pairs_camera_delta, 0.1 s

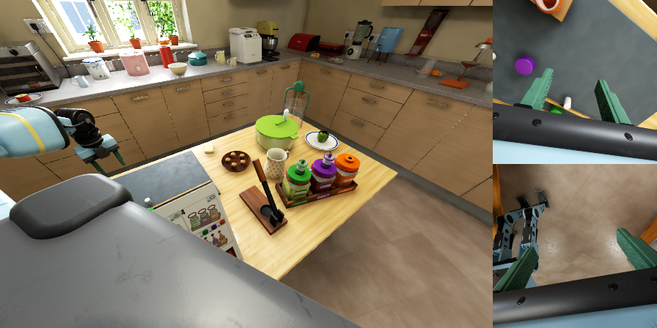R 519 242 139, -10 84 53, 90 30 -32, 110. L -531 13 654, 1 72 70, 60 -56 57, 60. Base. Head 26 44. Camera 622, 0 -72 -70

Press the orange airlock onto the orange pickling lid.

R: position x=+0 y=+0 z=+0 | L: position x=-49 y=+8 z=+10 rotation rx=+0.0 ry=-1.8 rz=-1.7
